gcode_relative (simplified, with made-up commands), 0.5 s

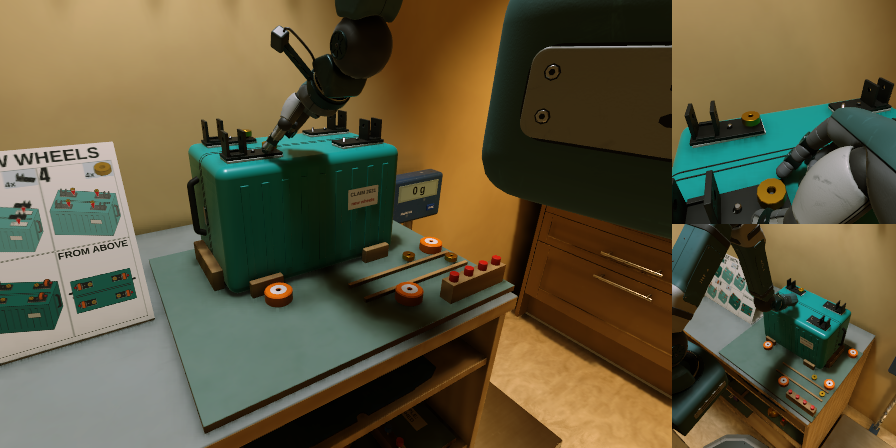R 612 -2 264, 46 46 -76, 71 -71 0, 21, tips 16 22 124, 15 72 125, 6 43 71. Base. Camera 57 334 399, 69 -60 -41, -65 -76 1

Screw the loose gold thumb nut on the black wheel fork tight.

G91 G1 X-0.2 Y0.3 Z-0.2 A-0.1 B0.1 C-0.2 S22.1
M100 (thumb) -1.1 3.0 -0.8
M100 (index) 0.0 -1.4 -0.4
M100 (middle) 0.3 0.0 2.2
M100 (base) -0.1 0.0 0.0
